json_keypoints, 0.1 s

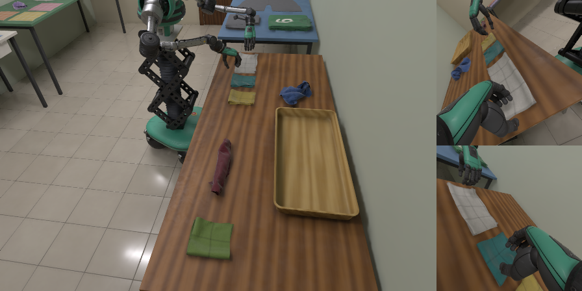R 436 -226 890, 12 7 -99, 87 48 14, 34, tips 15 22 125, 21 71 126, 4 72 126, -13 72 122, -28 74 109. L 501 164 836, 0 10 -100, 0 100 10, 40, tips 15 -19 124, 21 -75 125, 4 -74 125, -12 -75 122, -28 -76 110. Base. Camera 606 -1825 1680, -13 74 -66, 99 14 -3
{"right": {"points": [421.6, -234.6, 1008.7, 412.8, -239.0, 886.0, 460.1, -213.1, 893.8], "thumb": [15.0, 22.0, 124.6], "index": [20.9, 71.4, 125.6], "middle": [4.1, 71.5, 125.6], "ring": [-12.6, 72.0, 121.8], "little": [-28.0, 74.2, 109.0]}, "left": {"points": [500.7, 152.0, 955.3, 501.1, 193.7, 838.8, 501.4, 133.9, 832.9], "thumb": [14.6, -19.4, 123.9], "index": [21.1, -74.6, 125.1], "middle": [4.0, -74.4, 125.2], "ring": [-12.4, -75.0, 121.8], "little": [-27.8, -76.2, 109.6]}, "base": [0.0, 0.0, 0.000]}

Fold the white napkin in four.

{"right": {"points": [414.6, -242.5, 1009.4, 405.6, -246.8, 886.8, 452.2, -220.5, 894.4], "thumb": [14.8, 22.0, 124.6], "index": [20.9, 71.2, 125.7], "middle": [4.1, 71.0, 125.6], "ring": [-12.7, 71.9, 121.8], "little": [-27.9, 74.5, 109.0]}, "left": {"points": [496.7, 151.8, 953.8, 499.2, 194.0, 837.5, 495.8, 134.1, 831.4], "thumb": [14.7, -19.5, 124.0], "index": [21.1, -74.6, 125.0], "middle": [4.0, -73.8, 125.1], "ring": [-12.4, -74.5, 121.6], "little": [-27.8, -75.8, 109.6]}}
